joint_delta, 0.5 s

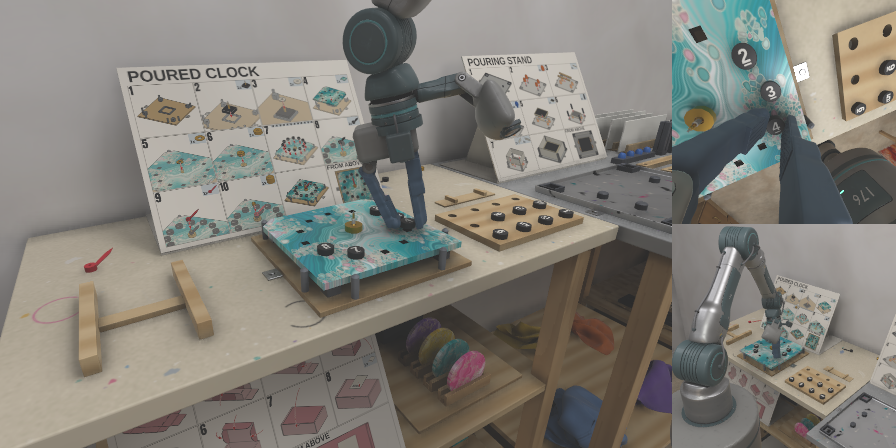R joints -1 41 106 -10 44 -113, 516 -20 44, -19 -12 -97, -83 -51 23, 20. Torso joints 212. Base. Camera 253 497 280, 57 -72 -39, -79 -62 -2

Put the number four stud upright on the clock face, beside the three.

R500507501498493503480 B500500500
